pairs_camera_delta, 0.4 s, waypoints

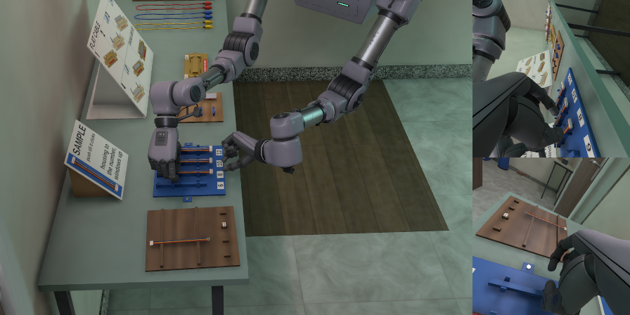R -165 51 1682, 13 79 60, -18 61 -77, 5, tips 15 32 109, 22 61 109, 5 44 74, -11 40 66, -27 37 59. L -30 14 1716, -75 52 41, 20 76 -61, 9, tips 15 -30 125, 22 -63 126, 5 -44 74, -11 -40 66, -27 -38 60. Base. Camera 1146, 1 -78 -62

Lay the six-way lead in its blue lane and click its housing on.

R: position x=+0 y=+1 z=-4 rotation rx=-0.1 ry=+0.0 rz=+0.0 grip=-1 thumb thumb_x=+0 thumb_y=+0 thumb_z=+0 index index_x=+0 index_y=+0 index_z=+0 middle middle_x=+0 middle_y=+0 middle_z=+0 ring ring_x=+0 ring_y=+0 ring_z=+0 little little_x=+0 little_y=+0 little_z=+0 | L: position x=+0 y=+1 z=-4 rotation rx=-0.1 ry=+0.0 rz=+0.0 grip=+1 thumb thumb_x=+0 thumb_y=+0 thumb_z=+0 index index_x=+0 index_y=+0 index_z=+0 middle middle_x=+0 middle_y=+0 middle_z=+0 ring ring_x=+0 ring_y=+0 ring_z=+0 little little_x=+0 little_y=+0 little_z=+0 | base forward=+91 left=+46 turn_left=+3.1
